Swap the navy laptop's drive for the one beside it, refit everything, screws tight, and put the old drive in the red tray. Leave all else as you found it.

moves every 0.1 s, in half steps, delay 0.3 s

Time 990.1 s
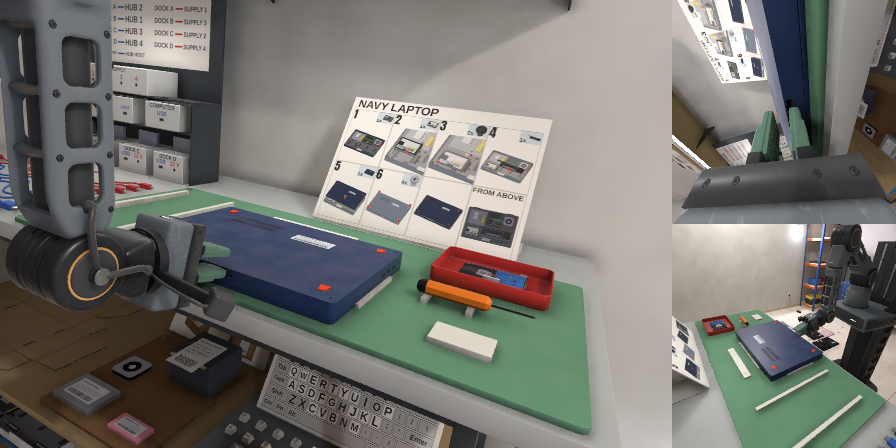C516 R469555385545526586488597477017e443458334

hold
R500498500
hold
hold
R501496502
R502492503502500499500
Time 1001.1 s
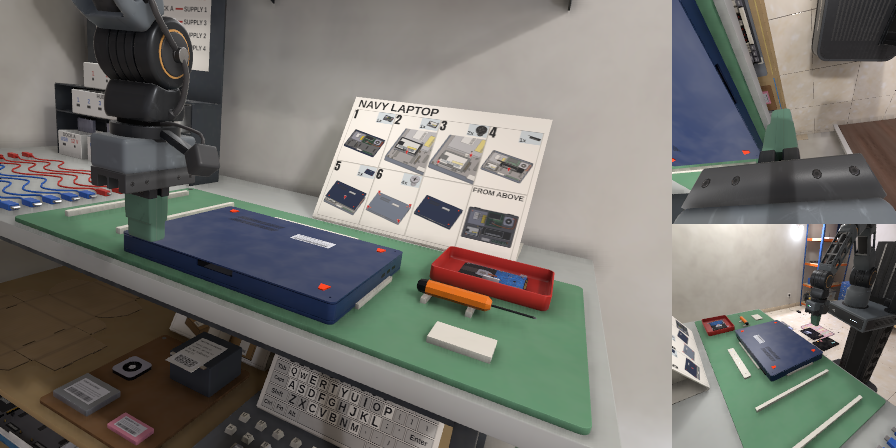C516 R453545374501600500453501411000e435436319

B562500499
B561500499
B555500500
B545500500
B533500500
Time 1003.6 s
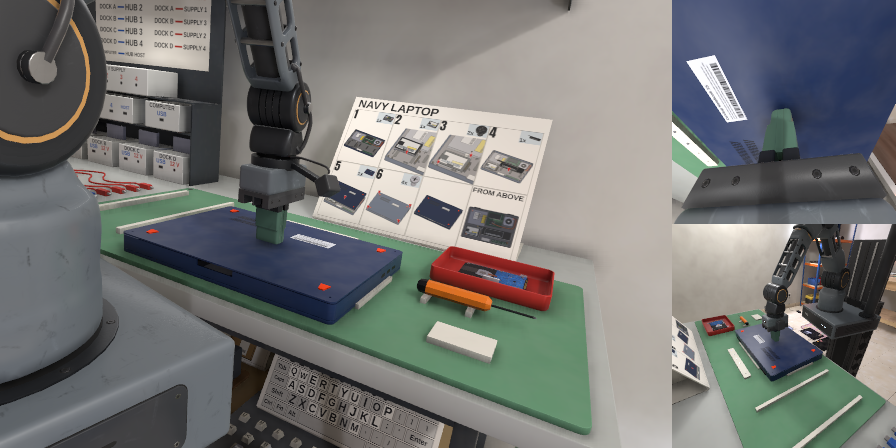C516 R482556411500600500453500412000e465440360

R500512500
R500514500
R500516500
R500520500
R500522500
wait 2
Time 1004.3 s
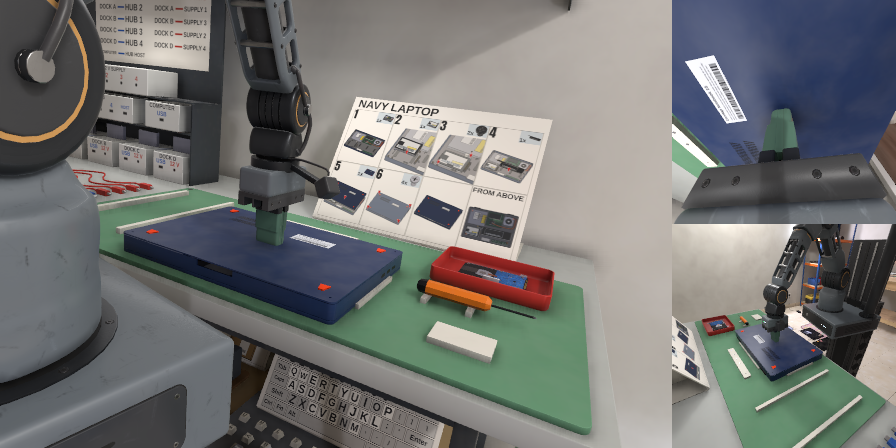C516 R483556411501600501453501412000e465441360

hold
R499492498
R507464496498500501534
R540444485
R576446472
R603466463
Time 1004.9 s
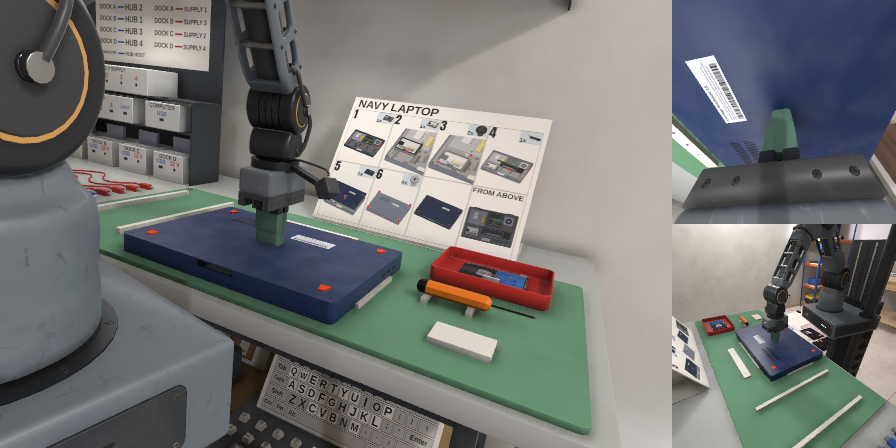C516 R483555411500600500453500412000e465439358

R613480460
R616486458
R618488457
R618488457
R618488457
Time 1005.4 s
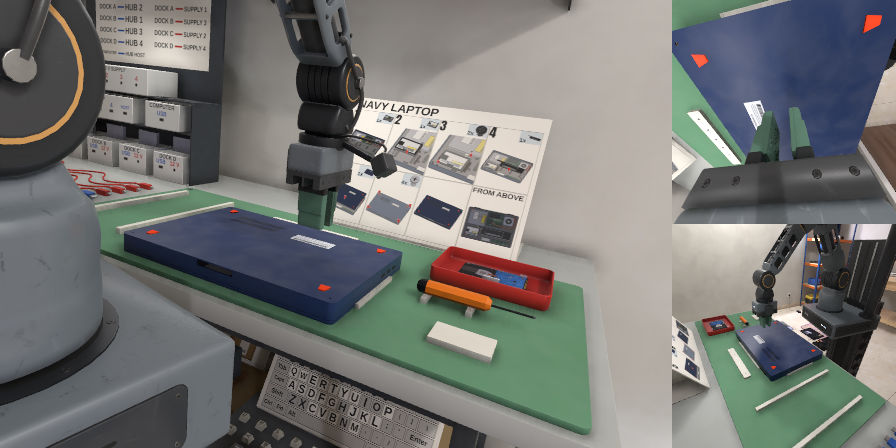C516 R505545403500600500453500412026e474436350

R618488457
R613494460
R585518471
R549544484
R517552497
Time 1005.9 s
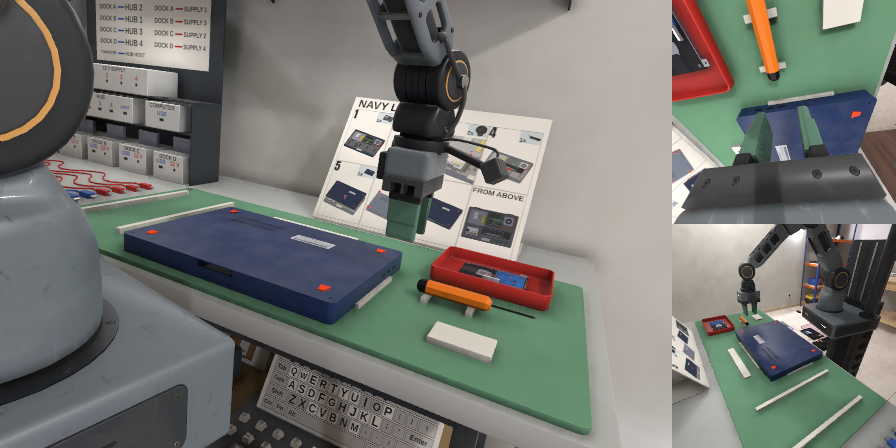C516 R536542391499600500453500412034e487441346

R499542503
R495522503
R497508502
hold
hold
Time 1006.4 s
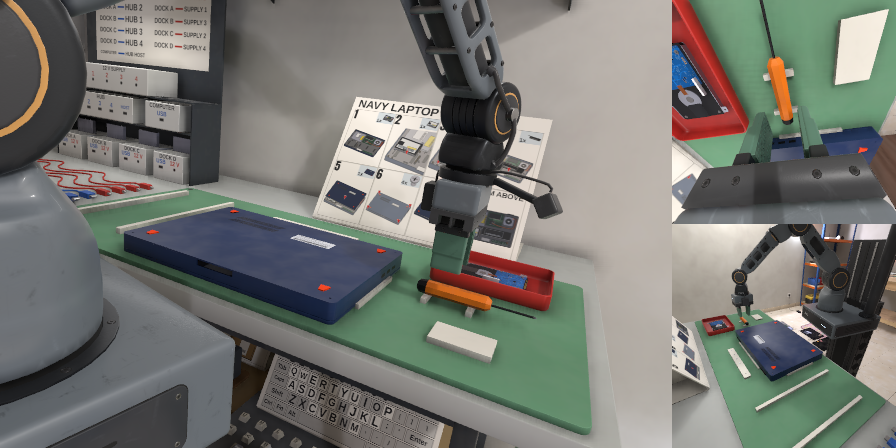C516 R544551388500600500453500412034e493447348

R500500500
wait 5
R493522504
R486542508500502500500
R488548507
R497538502
R500522500
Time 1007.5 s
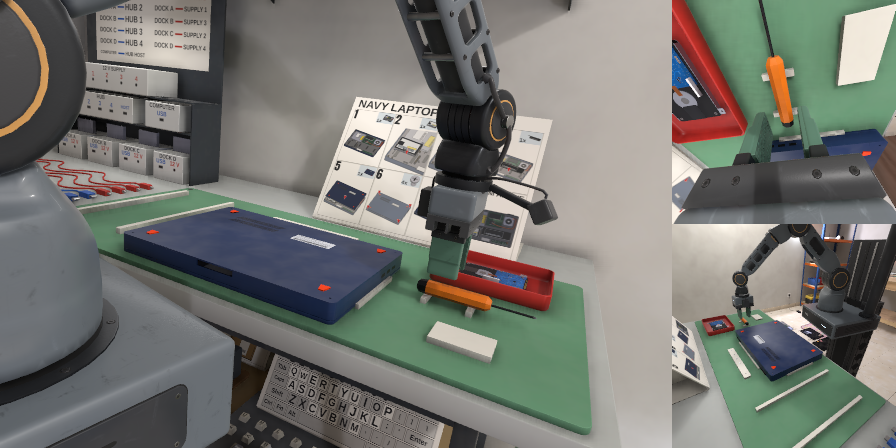C516 R543554389500600500453500412034e494448350

hold
hold
R499498498502500499497
R500500500500500500496
R500500500
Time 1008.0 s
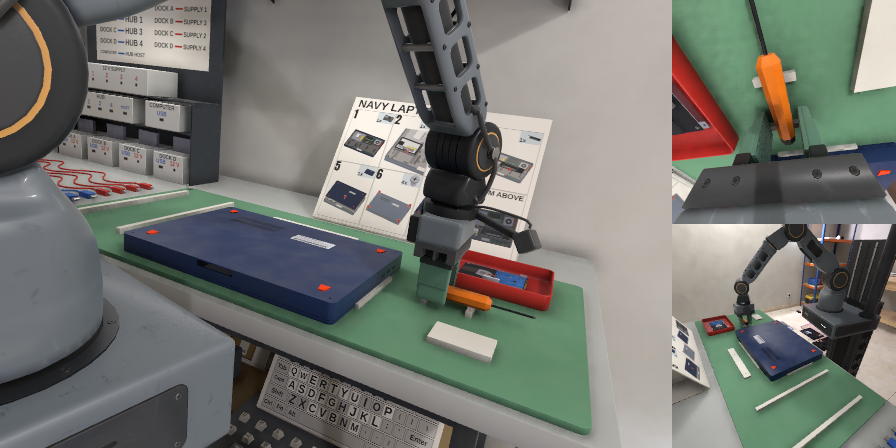C516 R542561390500600500453500412034e496451352

hold
R500500500500500500497
hold
R500500500500500500497
hold
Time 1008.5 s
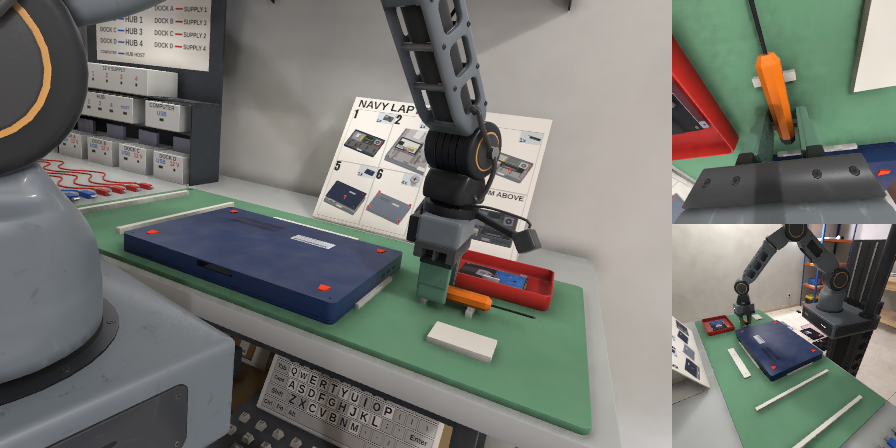C516 R542561390500600500453500412027e496451352

R500500500500500500497
hold
R500500500500500500497
hold
hold
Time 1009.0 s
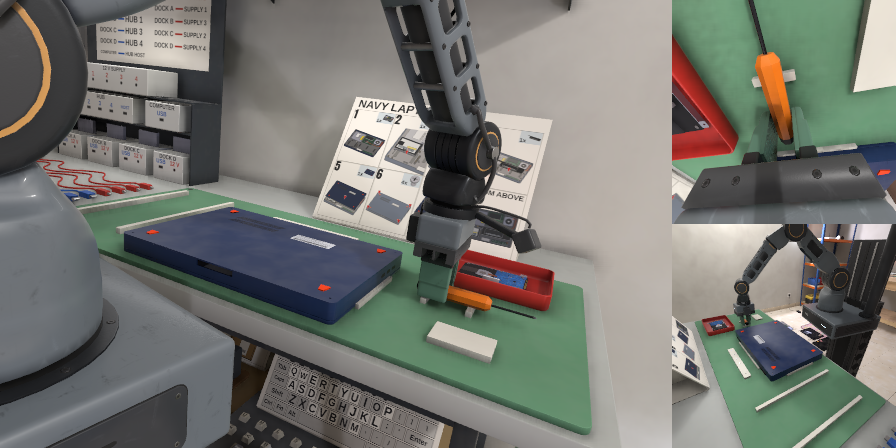C516 R542561390500600500453500412021e496451352

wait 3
R500476500
R497452502502500503500
R483446507508500514500
R470456512515500526500
R464466518518500533500
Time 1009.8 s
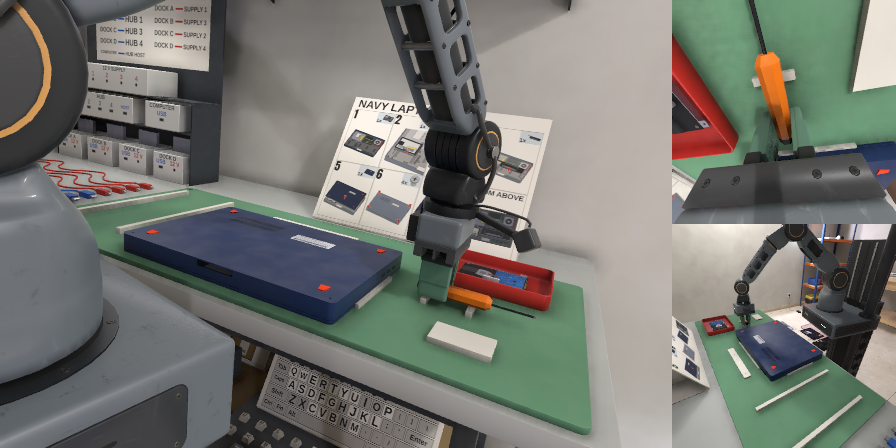C516 R542558390500600500453500412019e494448350

R463470520519498538500
R462474521519498538500
R463476520520498537500
R462476519520498537500
R466480517518498536500
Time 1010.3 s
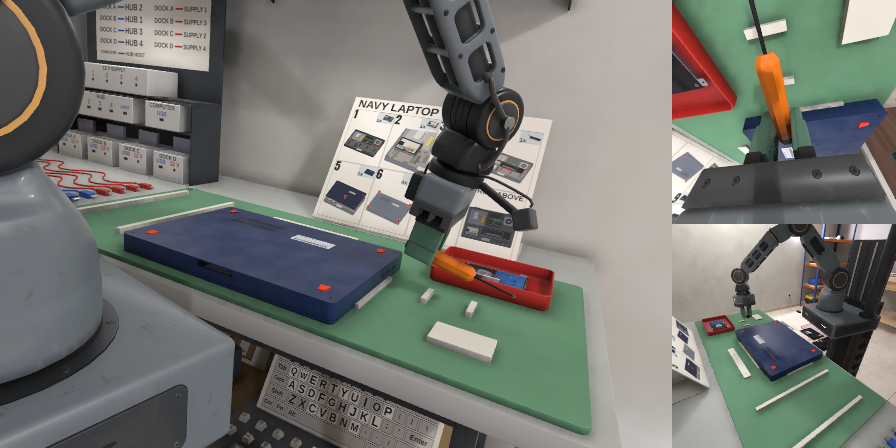C516 R534548394474596514453500412019e494446347

R483502510511500524500
R498522501506500510500
R505520497502500503500
R509506495
R512490493497500495500
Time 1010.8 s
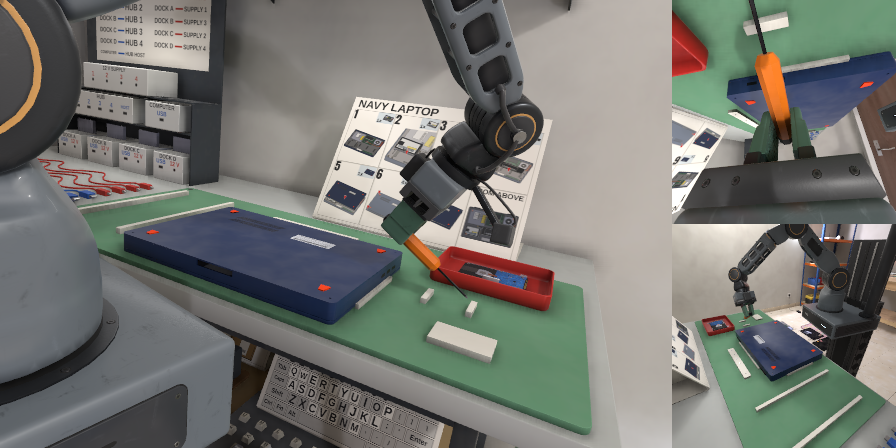C516 R526545398450583526453500412019e498450347

R516482491496500489500
R519474489493500483500
R524470486488500479500
R532468484486500476500
R536468482485500474500
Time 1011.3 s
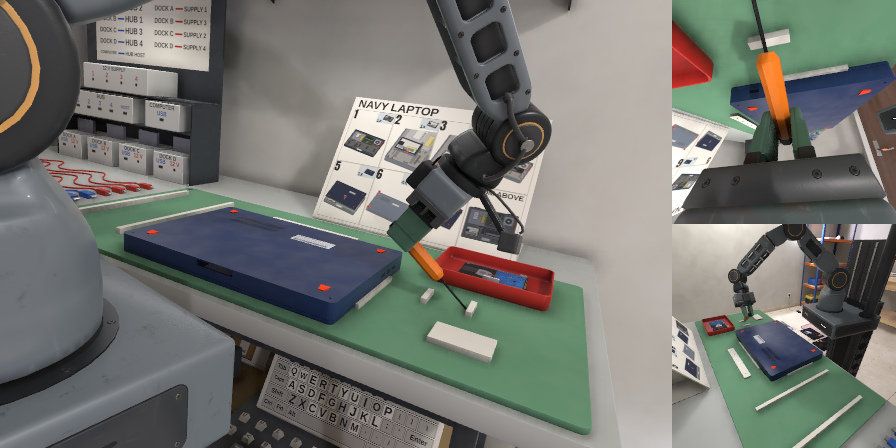C516 R529544396454585525453501411019e497448346

R539470480485502474500
R541474479487500473500
R543480478487500473500
R545484477485500474500
R541488479486500476500
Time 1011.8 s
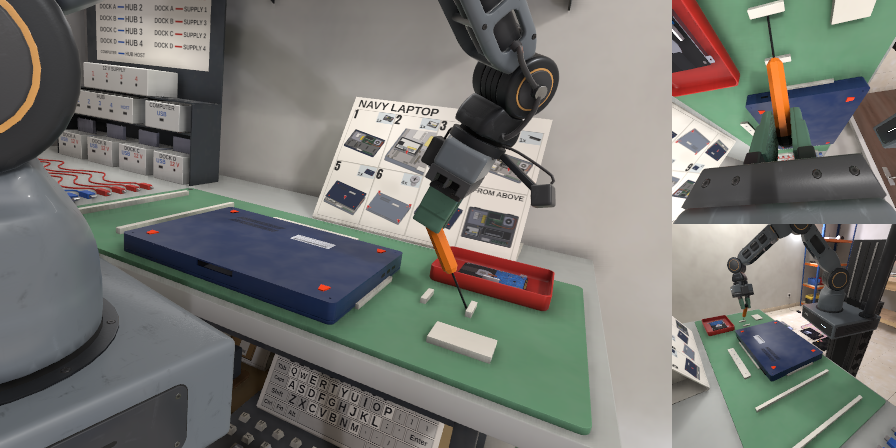C516 R538536391474596514453500412019e492443343

R535492481487500477500
R528496484490500483500
R522500490493500488500
R512506493496500493500
R505512497
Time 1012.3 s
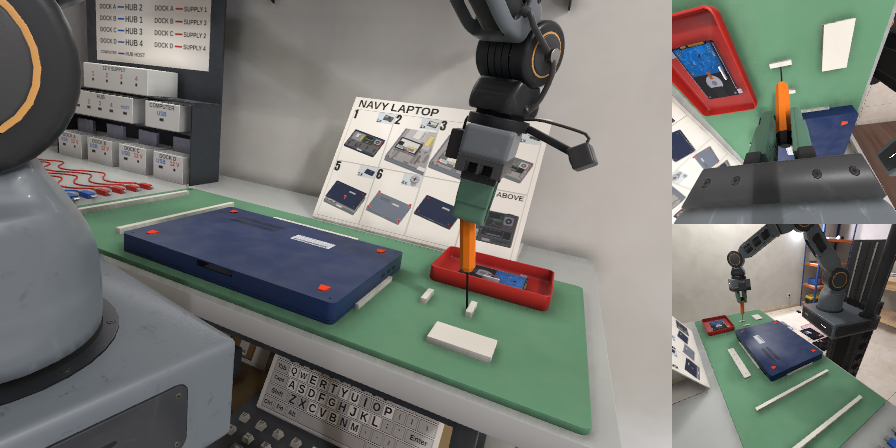C516 R549532386496600502453500411019e490441342

R500516500
R500518500
R500514500
R500510500
hold
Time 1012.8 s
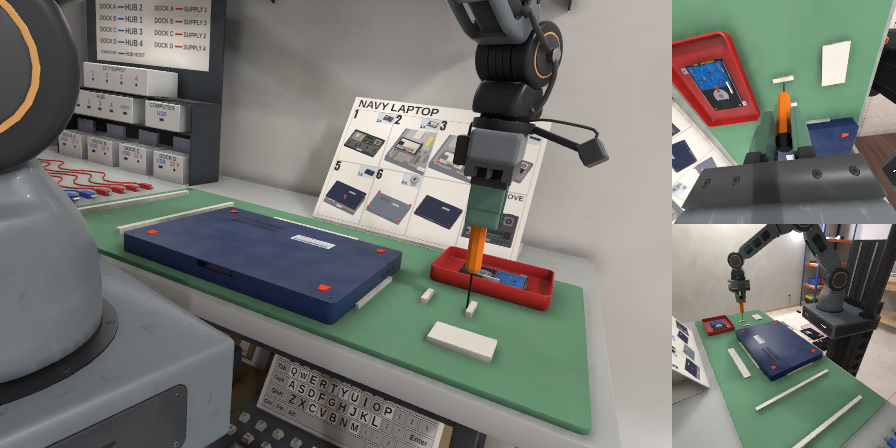C516 R551534385500600500453500412019e491442343

hold
hold
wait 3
R507502496
R514502492
hold
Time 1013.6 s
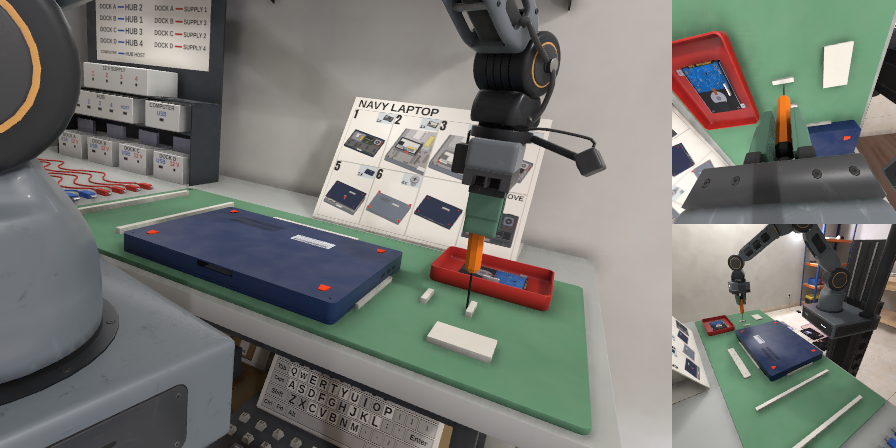C516 R551536385500600500453500411019e492442343

R505500497
hold
hold
R500500500499500498491
R500500500499500498491
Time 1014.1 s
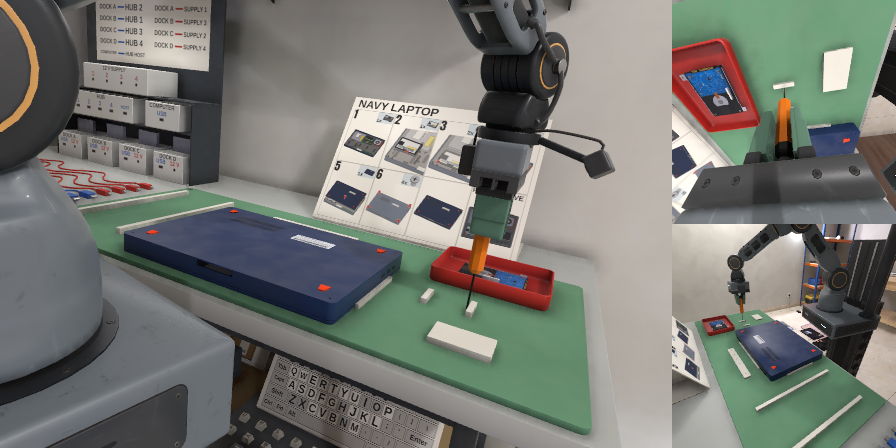C516 R553536383500600500453500412019e493443343

R500500500500500500491
R500500500
hold
hold
hold
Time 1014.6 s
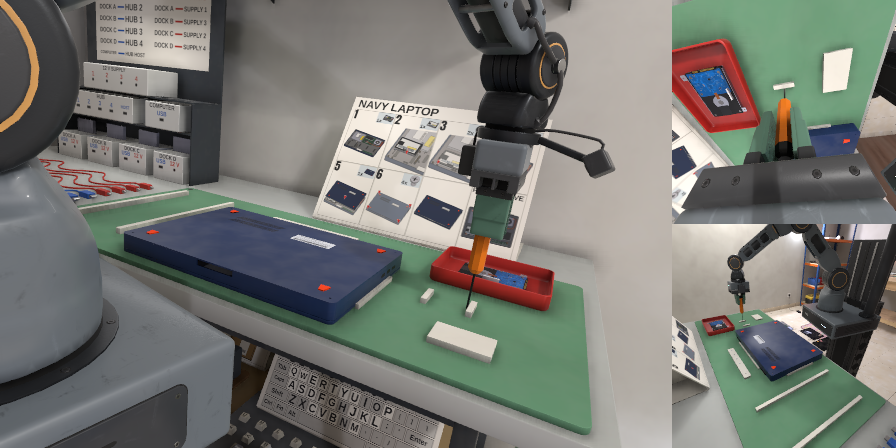C516 R553536383500600500453500412018e493443343

hold
R498486501
R495470503500498500500
R491454512500482500500
R483450523500464500500
R464460550500456500500
R445474574500456500500
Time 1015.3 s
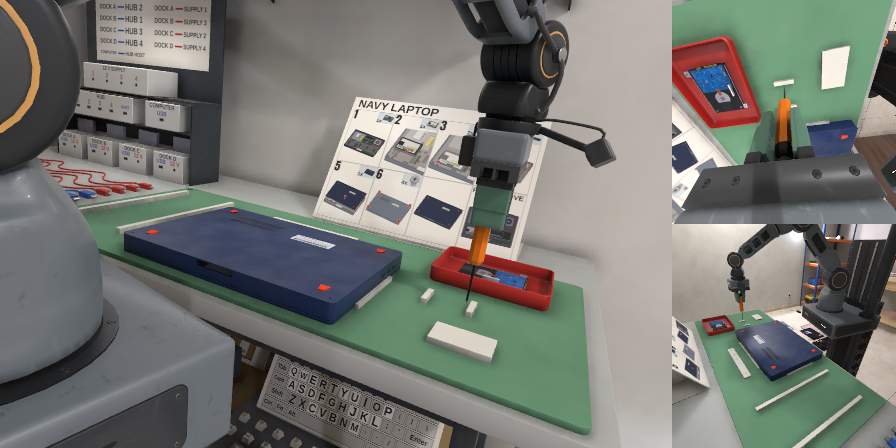C516 R552531384501600500458500409018e490441342

R433488590500454500500
R431496594500454500500
R429502594501456502500
R429502594501456502500
R429500594500454500500
